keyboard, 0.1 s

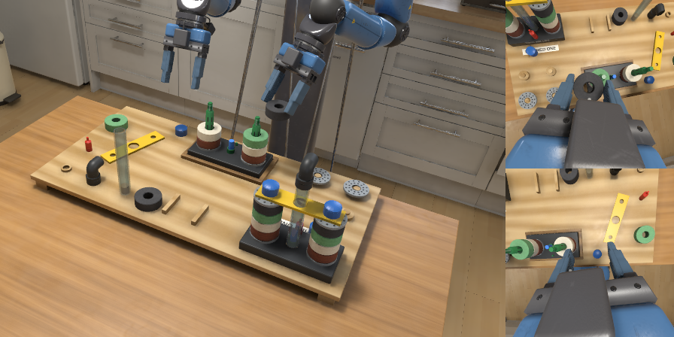R -124 541 1036, -12 91 -41, -95 1 30, 65. L 102 527 941, -39 82 -43, -73 1 68, 57. Base. Camera 741, 5 60 80, 100 -8 0

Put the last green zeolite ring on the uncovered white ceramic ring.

R> a21 f9 w5 e4 L> a12 f1 q2 x8
